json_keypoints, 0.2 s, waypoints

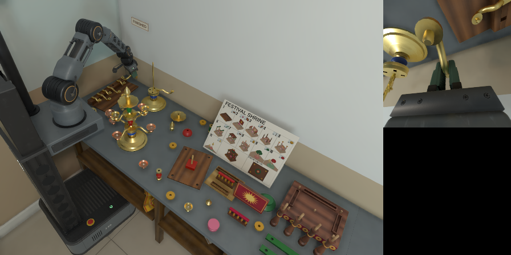R 590 181 915, 29 -4 -96, 12 99 0, 11. Base. Camera -258 -1023 1879, 56 44 -70, 68 -73 9
{"arm": {"points": [555.0, 185.7, 1030.2, 588.0, 165.8, 915.5, 591.8, 197.0, 915.5]}, "base": [0.0, 0.0, 0.000]}

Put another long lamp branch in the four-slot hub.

{"arm": {"points": [555.4, 172.9, 1035.4, 584.6, 149.7, 920.6, 592.6, 176.2, 920.6]}}
